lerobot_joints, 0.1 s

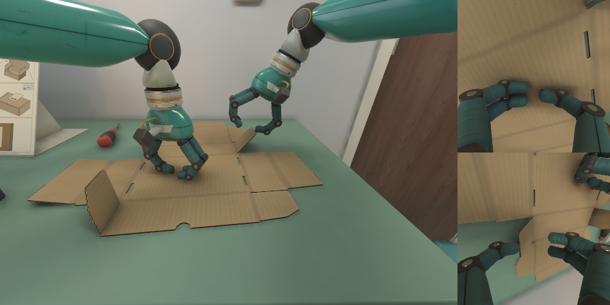R joints 86 50 -65 74 95 -63 -53, 614 -107 61, 13 43 -89, -5 90 43, 40, tips 0 -29 127, 12 28 131, -12 28 131. L joints 88 36 -73 82 77 -82 -49, 519 59 -2, -1 0 -100, 40 92 -1, 14, tips 0 16 125, 12 -16 127, -12 -16 126. Torso joints 435. Base. Head -7 28. Camera 192 -12 220, 88 -10 -47, -12 -99 0
{"right_j1.pos": 85.5, "right_j2.pos": 49.6, "right_j3.pos": -64.6, "right_j4.pos": 74.4, "right_j5.pos": 95.2, "right_j6.pos": -63.1, "right_j7.pos": -52.9, "right_grip.pos": 32, "right_thumb_x.pos": 0.0, "right_thumb_y.pos": -28.8, "right_thumb_z.pos": 127.3, "right_index_x.pos": 11.5, "right_index_y.pos": 28.3, "right_index_z.pos": 130.6, "right_middle_x.pos": -11.5, "right_middle_y.pos": 28.1, "right_middle_z.pos": 130.9, "left_j1.pos": 88.1, "left_j2.pos": 36.4, "left_j3.pos": -72.8, "left_j4.pos": 82.0, "left_j5.pos": 77.2, "left_j6.pos": -82.3, "left_j7.pos": -49.5, "left_grip.pos": 11, "left_thumb_x.pos": 0.0, "left_thumb_y.pos": 15.5, "left_thumb_z.pos": 125.2, "left_index_x.pos": 11.5, "left_index_y.pos": -15.8, "left_index_z.pos": 126.6, "left_middle_x.pos": -11.5, "left_middle_y.pos": -15.6, "left_middle_z.pos": 126.5, "t1.pos": 435.3, "forward.pos": 0.0, "left.pos": 0.0, "turn_left.pos": 0.0, "pan.pos": -6.8, "tilt.pos": 28.0}

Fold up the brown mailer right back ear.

{"right_j1.pos": 85.6, "right_j2.pos": 47.0, "right_j3.pos": -63.9, "right_j4.pos": 73.2, "right_j5.pos": 95.7, "right_j6.pos": -61.9, "right_j7.pos": -52.7, "right_grip.pos": 29, "right_thumb_x.pos": 0.0, "right_thumb_y.pos": -25.8, "right_thumb_z.pos": 128.9, "right_index_x.pos": 11.5, "right_index_y.pos": 28.2, "right_index_z.pos": 130.5, "right_middle_x.pos": -11.5, "right_middle_y.pos": 28.4, "right_middle_z.pos": 131.4, "left_j1.pos": 87.6, "left_j2.pos": 35.9, "left_j3.pos": -73.4, "left_j4.pos": 80.6, "left_j5.pos": 76.8, "left_j6.pos": -81.8, "left_j7.pos": -50.2, "left_grip.pos": 18, "left_thumb_x.pos": 0.0, "left_thumb_y.pos": 20.2, "left_thumb_z.pos": 129.1, "left_index_x.pos": 11.5, "left_index_y.pos": -19.1, "left_index_z.pos": 130.6, "left_middle_x.pos": -11.5, "left_middle_y.pos": -18.9, "left_middle_z.pos": 130.5, "t1.pos": 434.0, "forward.pos": 0.0, "left.pos": 0.1, "turn_left.pos": 0.0, "pan.pos": -6.8, "tilt.pos": 28.0}
